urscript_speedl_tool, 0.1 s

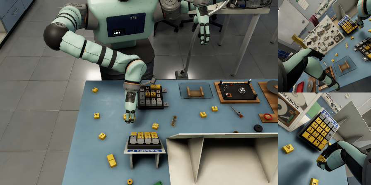R -31 712 541, -1 100 -4, -21 -4 -98, 17, tips 13 25 104, 18 54 105, 4 54 105. L 242 509 806, 0 100 0, -24 0 97, 81, tips 13 10 103, 18 -89 104, 3 -90 105. Base. Camera 1575, 0 72 69, 100 0 0

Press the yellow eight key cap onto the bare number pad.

speedl(in_tool([0.056, -0.089, -0.029, -0.02, 0.07, -1.18]), a=5) # right
rq_move(248) # right
set_thumb([0.000, 0.000, 0.000]) # right
set_index([0.000, 0.000, 0.000]) # right
set_middle([0.000, 0.000, 0.000]) # right
speedl(in_tool([0.000, 0.000, 0.000, 0.00, 0.00, 0.00]), a=5) # left
rq_move(0) # left
set_thumb([0.000, 0.000, 0.000]) # left
set_index([0.000, 0.000, 0.000]) # left
set_middle([0.000, 0.000, 0.000]) # left
set_base([0.000, 0.000, 0.00])
